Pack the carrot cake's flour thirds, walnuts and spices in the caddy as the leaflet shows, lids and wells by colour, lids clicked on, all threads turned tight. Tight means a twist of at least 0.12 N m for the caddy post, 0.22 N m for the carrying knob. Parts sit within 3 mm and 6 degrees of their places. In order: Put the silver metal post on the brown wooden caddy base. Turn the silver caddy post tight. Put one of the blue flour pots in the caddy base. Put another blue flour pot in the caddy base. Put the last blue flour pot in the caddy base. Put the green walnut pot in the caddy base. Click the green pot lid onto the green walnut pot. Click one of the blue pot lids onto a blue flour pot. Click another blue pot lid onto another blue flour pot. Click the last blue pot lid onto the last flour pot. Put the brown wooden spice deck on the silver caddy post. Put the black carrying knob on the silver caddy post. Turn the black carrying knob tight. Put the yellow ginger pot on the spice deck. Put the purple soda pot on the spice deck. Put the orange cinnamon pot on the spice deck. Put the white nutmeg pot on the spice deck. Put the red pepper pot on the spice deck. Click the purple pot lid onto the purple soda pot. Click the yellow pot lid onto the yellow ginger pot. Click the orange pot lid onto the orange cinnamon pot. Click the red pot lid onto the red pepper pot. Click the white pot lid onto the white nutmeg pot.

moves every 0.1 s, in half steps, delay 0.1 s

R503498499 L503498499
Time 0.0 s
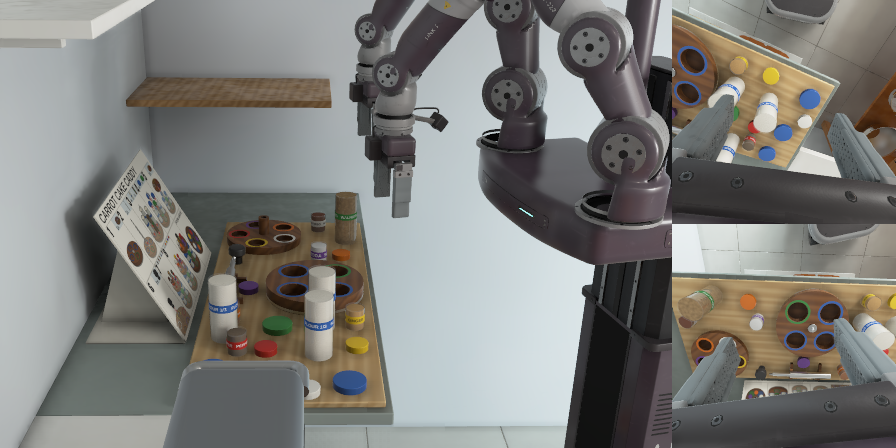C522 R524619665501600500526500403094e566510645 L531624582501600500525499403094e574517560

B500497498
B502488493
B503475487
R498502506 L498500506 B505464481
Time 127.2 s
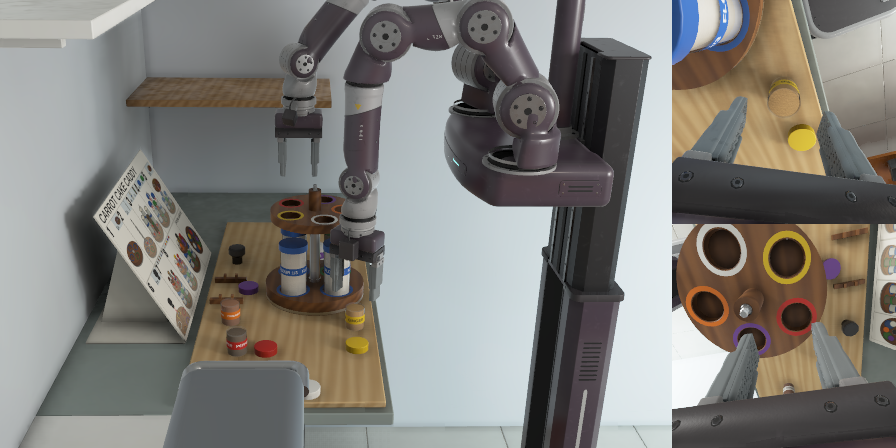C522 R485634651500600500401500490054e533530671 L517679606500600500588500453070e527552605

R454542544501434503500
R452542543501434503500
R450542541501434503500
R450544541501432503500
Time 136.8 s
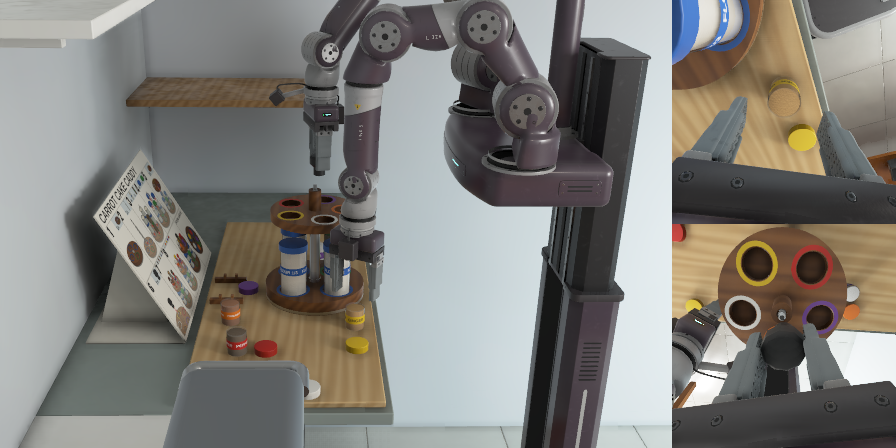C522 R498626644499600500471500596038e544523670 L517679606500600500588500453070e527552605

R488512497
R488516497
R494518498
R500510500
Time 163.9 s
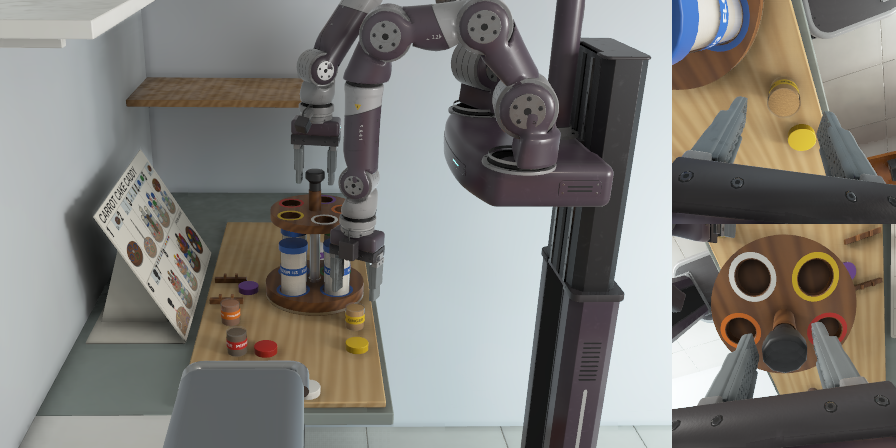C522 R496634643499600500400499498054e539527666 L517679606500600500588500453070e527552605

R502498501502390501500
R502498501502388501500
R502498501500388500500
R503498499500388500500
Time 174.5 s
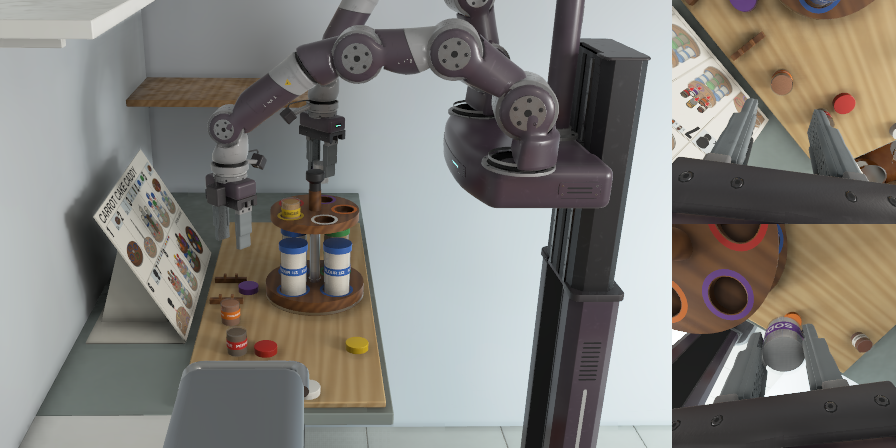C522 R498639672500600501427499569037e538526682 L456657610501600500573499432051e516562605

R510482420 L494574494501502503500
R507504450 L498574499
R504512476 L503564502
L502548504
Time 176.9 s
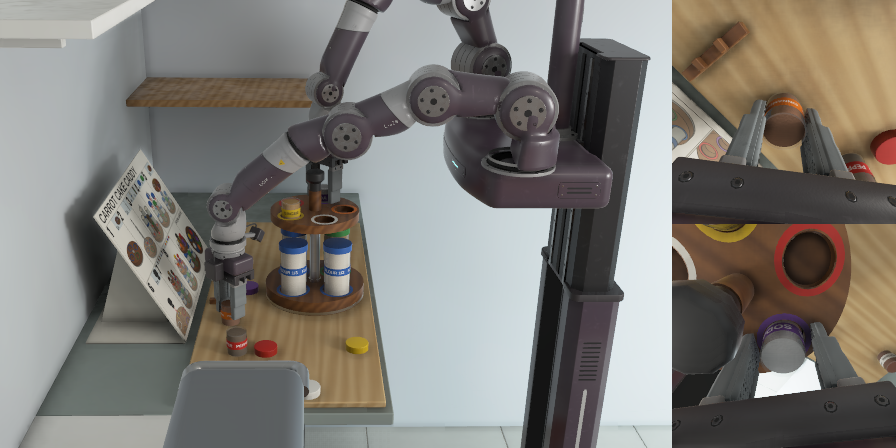C522 R500648657501600500427500569052e535533672 L455693609500600500572500431037e512596604

R503488499 L503490499
R503474499 L502474501
R502452504 L502448501
R502426511502498501500 L504420501
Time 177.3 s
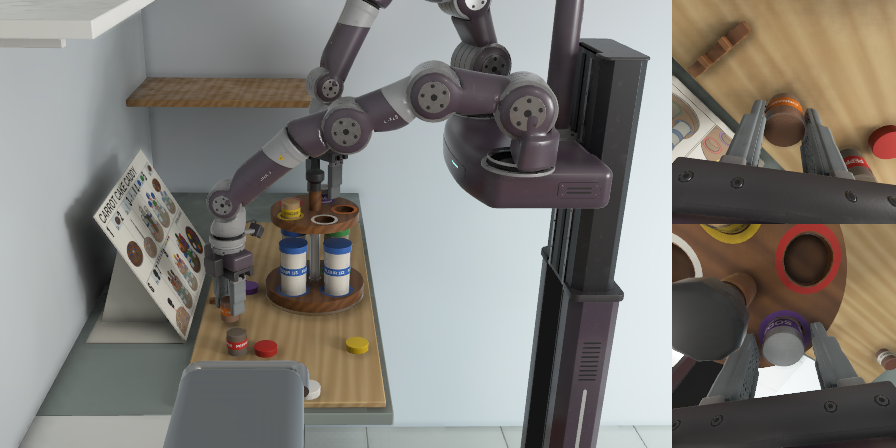C522 R500645657501600500427500569052e536531672 L455689609500600500572500431036e512593604

R501436534503492499500 L504398501
R499478569506486499500 L506390502
R495520590507482497500 L511392502
R495548593508480496500 L521394502
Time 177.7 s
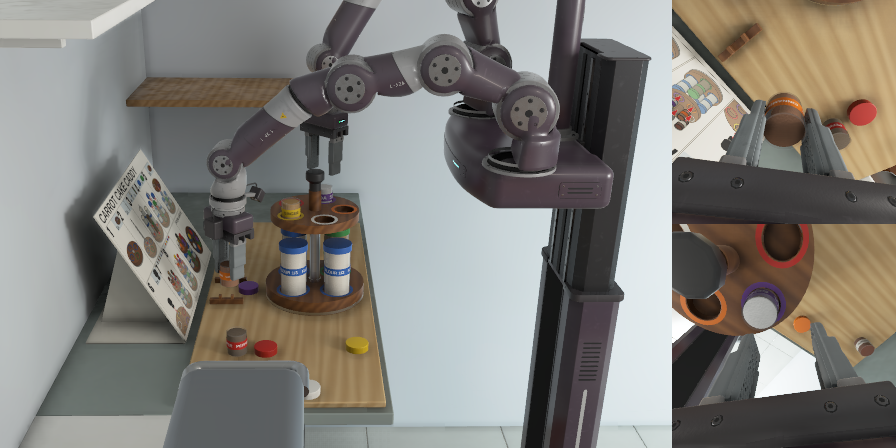C522 R499636667500600502423499563052e541524678 L455668609499600500572501431036e513574604

R496560592509480497500 L540402505
R496562589508482498500 L565416507
R497560590508482498500 L587432508
R497560590508482498500 L600450509
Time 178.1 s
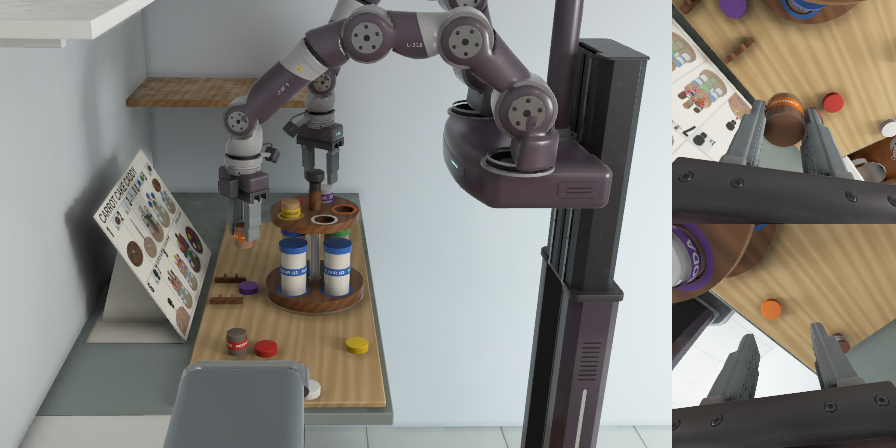C522 R497649687503600507414499552052e533531685 L465649610499600500572501431036e520553604

R497562590508482498500 L606462511
R497562590508480498500 L606466511
R496562589508480498500 L606468514
R496560589508482498500 L605468520
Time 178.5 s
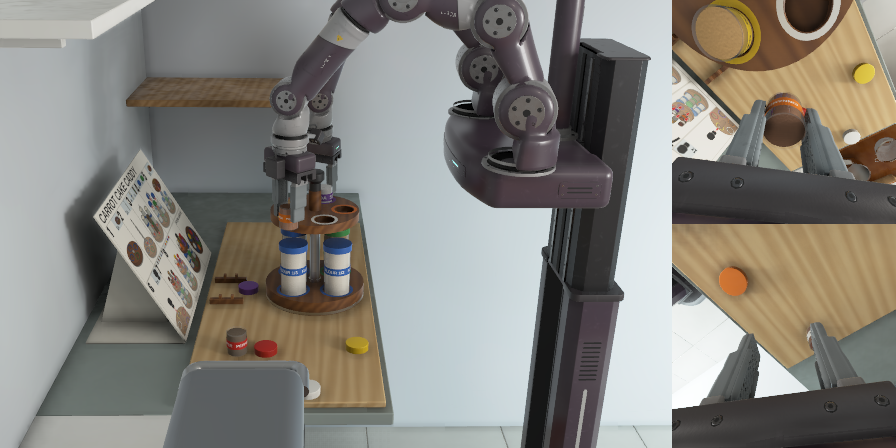C522 R496662706504599512408499539052e525541695 L487641613499600500572501431036e534536605

R497558587508482498500 L599466533
R496556584508482498500 L589466550
R496548570507484497500 L571470570
R496534548506490499500 L546474589
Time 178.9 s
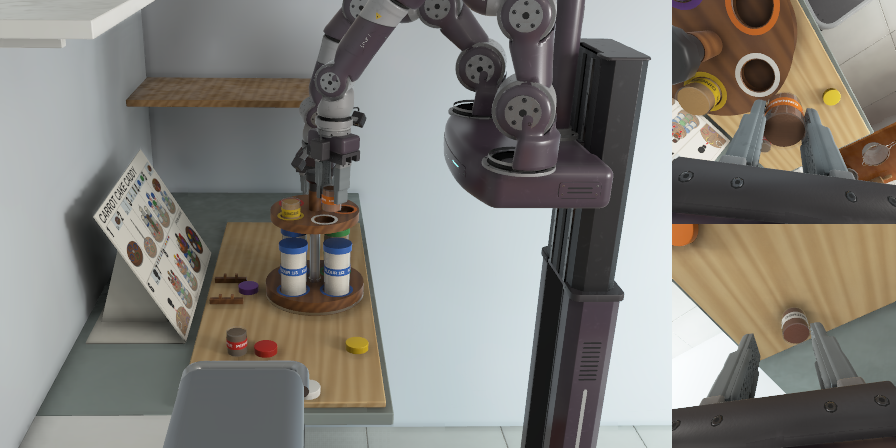C522 R495675724505598517404500527052e520553706 L506634621499600499572500431036e549525608

R498518528504494501500 L525484596
R499506512 L512500593
L508516570
L504526537
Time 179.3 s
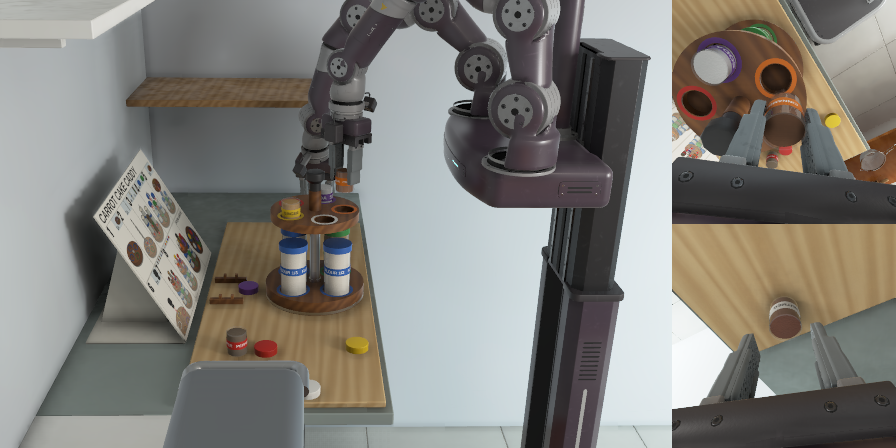C522 R495679729505598519403500523052e519558710 L511633641500600499572499431036e553524616

L502524511
L502512501
hold
hold
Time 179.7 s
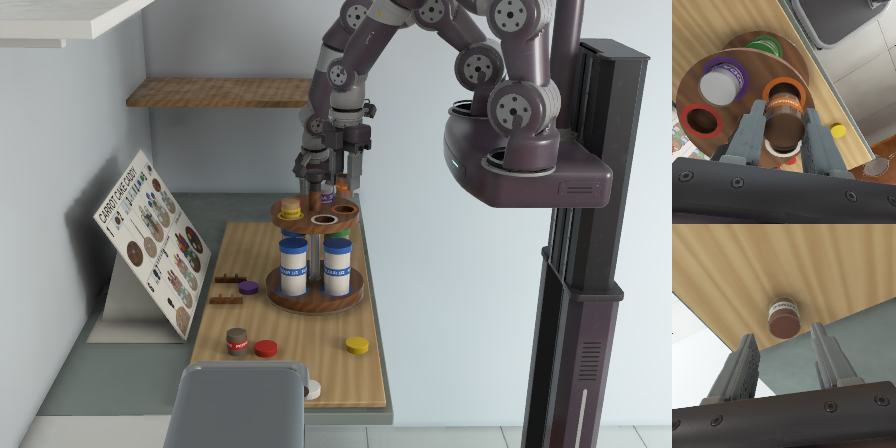C522 R494678729504598519403500523052e519558710 L511637644500600500572500431036e551527620

hold
hold
L502498497
R502498497
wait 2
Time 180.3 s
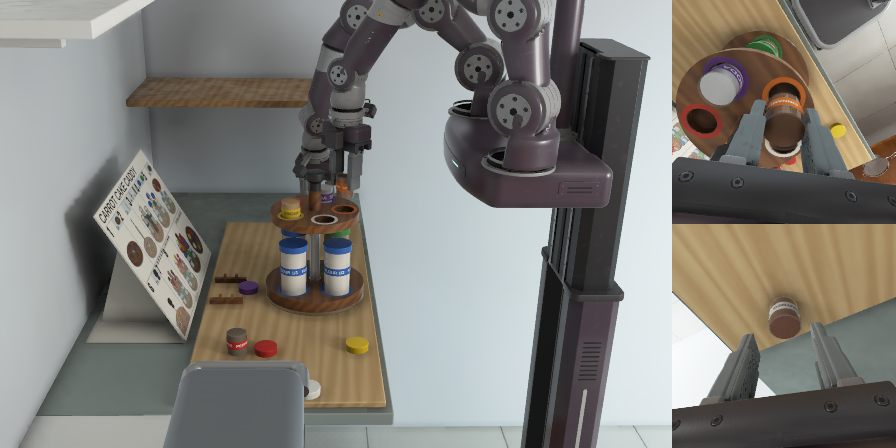C522 R495679729504598519403500523052e519558710 L511637644500600500572500431036e551527620

hold
R502512501 L502510497
R502528504 L501522496
R503542507 L501528496
R503546507 L499526497
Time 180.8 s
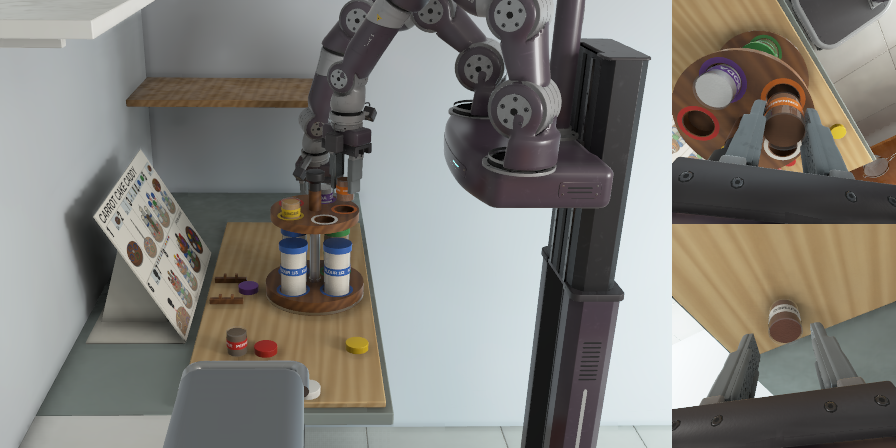C522 R495682729505598519403500523052e519561711 L511639643500600500572499431036e549529620

R504542508 L501518498
R503532507 L502512497
R503516502502500501500 L504512498
L504514498
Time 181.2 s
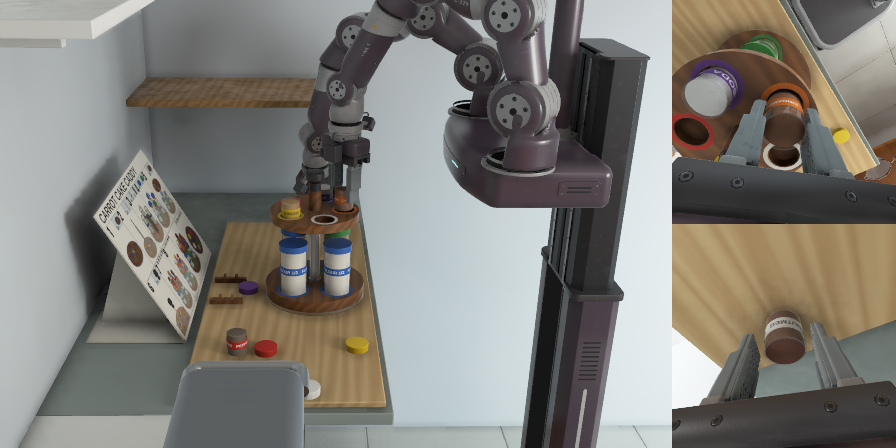C522 R495691731505598519403500523052e517570712 L511644643500600500572500431036e547531621

L502514497
L501514498
L501508498
hold
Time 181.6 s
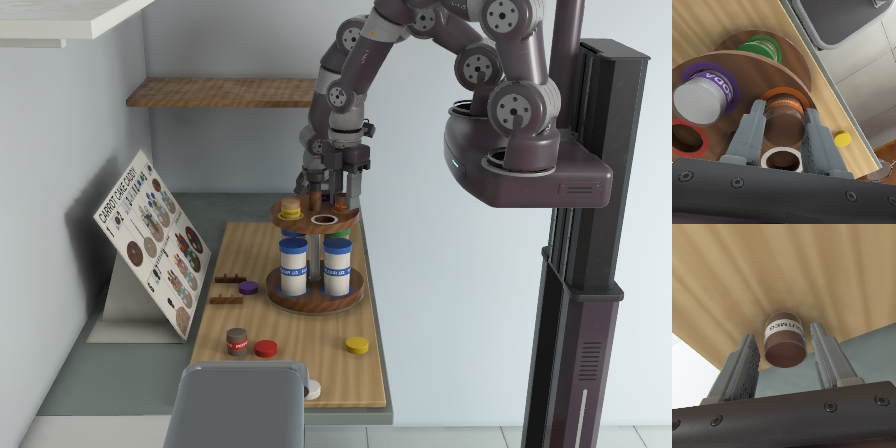C522 R495692731504598520403500523052e518571712 L511647643500600500572500431036e546533622

hold
R501498498500500500460 L501502498500500500516
R501498498500500500460
R501498498500500500460
